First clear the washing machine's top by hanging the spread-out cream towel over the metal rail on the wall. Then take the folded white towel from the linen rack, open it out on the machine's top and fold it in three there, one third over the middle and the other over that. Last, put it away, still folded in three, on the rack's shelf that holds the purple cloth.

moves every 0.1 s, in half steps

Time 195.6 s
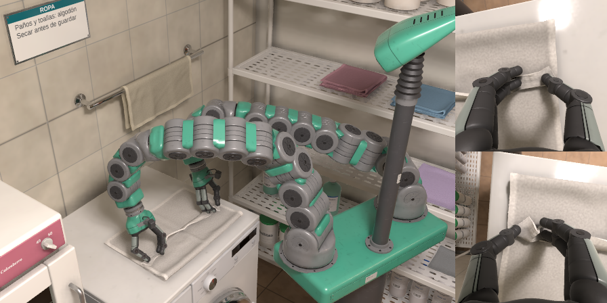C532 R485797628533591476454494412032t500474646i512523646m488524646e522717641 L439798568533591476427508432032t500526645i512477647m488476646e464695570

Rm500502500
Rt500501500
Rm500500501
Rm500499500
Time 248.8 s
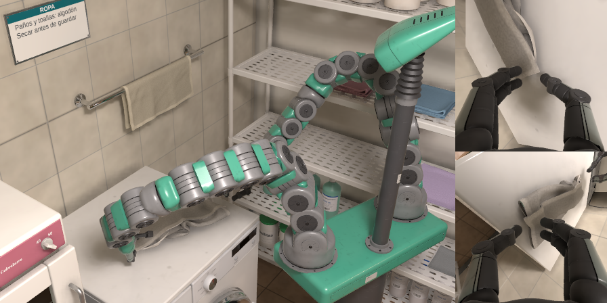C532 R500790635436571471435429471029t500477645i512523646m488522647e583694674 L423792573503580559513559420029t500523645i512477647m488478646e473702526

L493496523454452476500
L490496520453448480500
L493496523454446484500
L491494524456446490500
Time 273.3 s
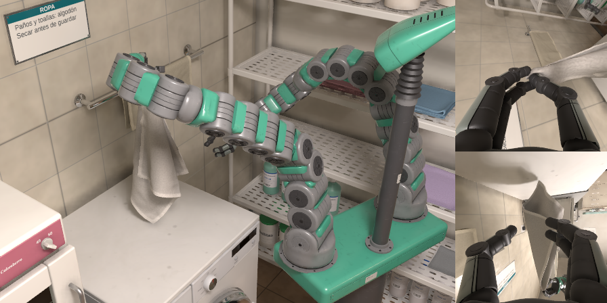C532 R485755657421534450553500415046t500468645i512531647m488531647e578684672 L436660611501534594499594466000t500505644i512492648m488503644e492662543

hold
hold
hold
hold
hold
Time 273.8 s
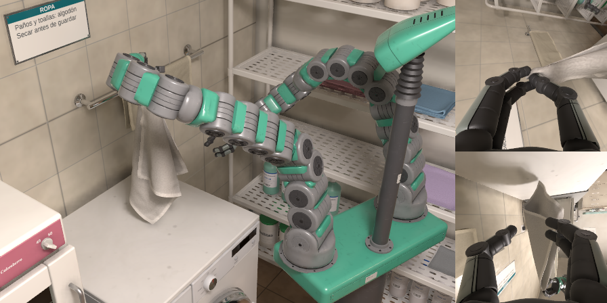C532 R485755657421534450553500415046t500468645i512531647m488531647e578684672 L436660611501534594499594466000t500505644i512492648m488503644e492662543

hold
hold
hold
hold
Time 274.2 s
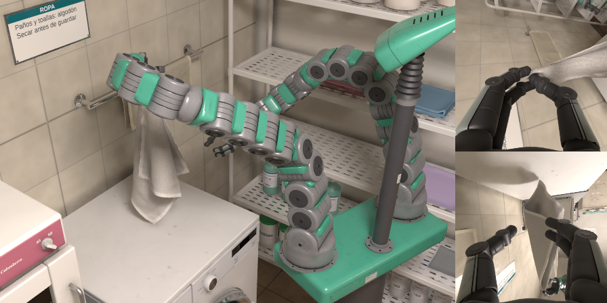C532 R485755657421534450553500415046t500468645i512531647m488531647e578684672 L436660611501534594499594466000t500505644i512492648m488503644e492662543

R508492474501510497500e522482471
R517486445502520495500e542464437
R522482429502524493500
R521480432504526492500
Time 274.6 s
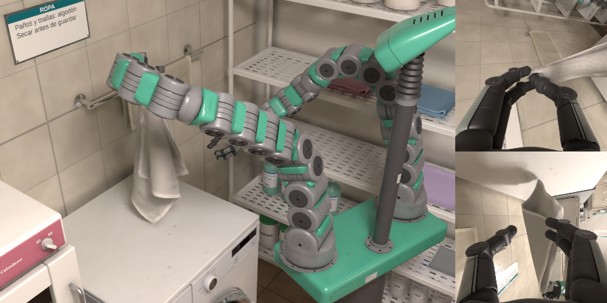C532 R488752648416537460543500410046t500468645i512531647m488531647e584678661 L436660611501534594499594466000t500505644i512492648m488503644e492662543

R520486436502526493500
R515484438502522495500
R500484445502518495500
R483480455501516497500
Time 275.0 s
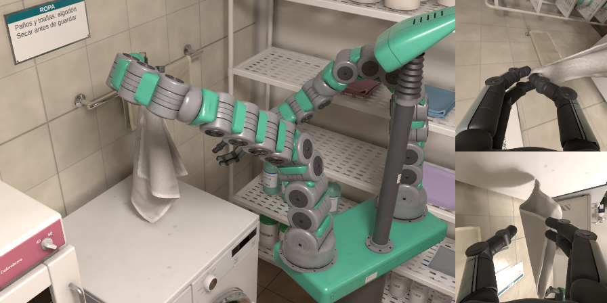C532 R490749636412541475527500404046t500468645i512531647m488531647e592673643 L436660611501534594499594466000t500505644i512492648m488503644e492662543

R472480461499512498500
R468482462501512497500
R468480462502512499500
R470482462500512500500
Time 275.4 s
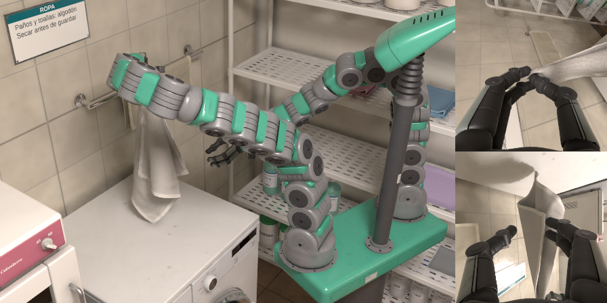C532 R484745627411542484518500402046t500468645i512531647m488531647e590672629 L436660611501534594499594466000t500505644i512492648m488503644e492662543

R468482462500512500500
R471482465500510500500
R482488479500506500500
hold
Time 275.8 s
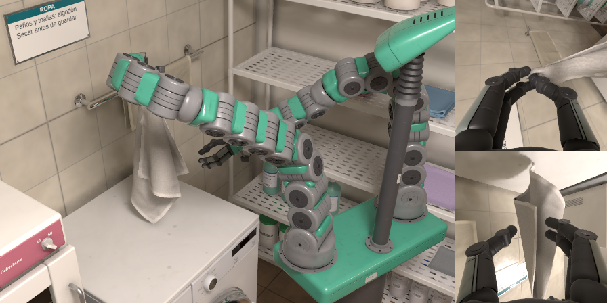C532 R478742621410542490511500401046t500468645i512531647m488531647e588672619 L436660611501534594499594466000t500505644i512492648m488503644e492662543

hold
hold
hold
R488508496500502500500
